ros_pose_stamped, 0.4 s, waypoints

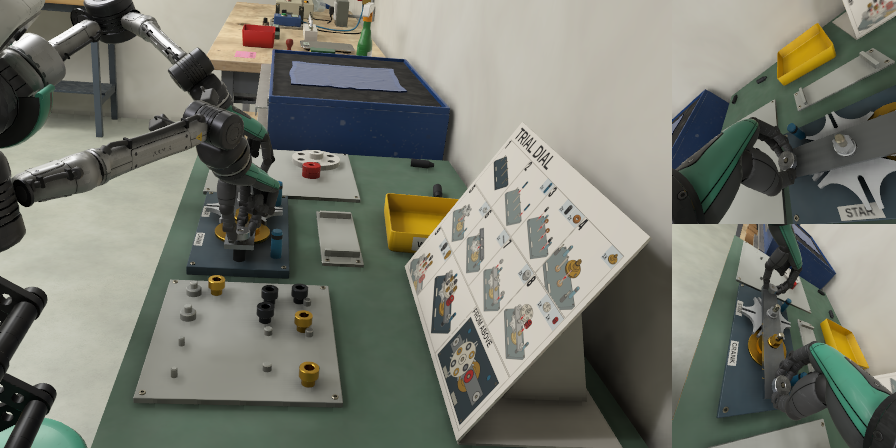R 544 -84 59, -2 0 -100, 49 87 -1, 22, tips 15 28 124, 24 65 125, 6 66 125, -10 41 58, -21 41 52. L 548 171 59, 0 1 -100, -98 -22 0, 22, tips 15 -29 124, 24 -66 125, 6 -66 125, -9 -40 58, -21 -40 53. Base. Camera 575 -1062 505, 11 91 -40, 99 -9 9
right_pose: {position: {x: 0.5445, y: -0.0842, z: 0.0586}, orientation: {x: -0.255, y: -0.967, z: 0.002, w: 0.008}}
right_gripper: {position: 0.0221}
right_thumb: {thumb_x: 0.0151, thumb_y: 0.0284, thumb_z: 0.1242}
right_index: {index_x: 0.0239, index_y: 0.0646, index_z: 0.1252}
right_middle: {middle_x: 0.0057, middle_y: 0.0663, middle_z: 0.1250}
right_ring: {ring_x: -0.0099, ring_y: 0.0410, ring_z: 0.0583}
right_little: {little_x: -0.0215, little_y: 0.0407, little_z: 0.0525}
left_pose: {position: {x: 0.5484, y: 0.1711, z: 0.0592}, orientation: {x: -0.781, y: 0.624, z: 0.003, w: 0.002}}
left_gripper: {position: 0.0223}
left_thumb: {thumb_x: 0.0146, thumb_y: -0.0287, thumb_z: 0.1241}
left_index: {index_x: 0.0243, index_y: -0.0658, index_z: 0.1250}
left_middle: {middle_x: 0.0064, middle_y: -0.0662, middle_z: 0.1254}
left_ring: {ring_x: -0.0095, ring_y: -0.0404, ring_z: 0.0582}
left_little: {little_x: -0.0213, little_y: -0.0404, little_z: 0.0529}
base: {forward: 0.0000, left: 0.0000, turn_left: 0.000}

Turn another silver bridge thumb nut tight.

right_pose: {position: {x: 0.5441, y: -0.0842, z: 0.0582}, orientation: {x: -0.602, y: -0.799, z: -0.001, w: 0.008}}
right_gripper: {position: 0.0073}
right_thumb: {thumb_x: 0.0171, thumb_y: 0.0449, thumb_z: 0.1194}
right_index: {index_x: 0.0226, index_y: 0.0565, index_z: 0.1231}
right_middle: {middle_x: 0.0055, middle_y: 0.0575, middle_z: 0.1221}
right_ring: {ring_x: -0.0099, ring_y: 0.0421, ring_z: 0.0558}
right_little: {little_x: -0.0214, little_y: 0.0415, little_z: 0.0511}
left_pose: {position: {x: 0.5479, y: 0.1706, z: 0.0589}, orientation: {x: -0.488, y: 0.873, z: 0.001, w: -0.003}}
left_gripper: {position: 0.0074}
left_thumb: {thumb_x: 0.0162, thumb_y: -0.0450, thumb_z: 0.1193}
left_index: {index_x: 0.0229, index_y: -0.0579, index_z: 0.1229}
left_middle: {middle_x: 0.0063, middle_y: -0.0569, middle_z: 0.1222}
left_ring: {ring_x: -0.0105, ring_y: -0.0419, ring_z: 0.0562}
left_little: {little_x: -0.0215, little_y: -0.0419, little_z: 0.0512}
base: {forward: -0.0001, left: -0.0001, turn_left: 0.000}
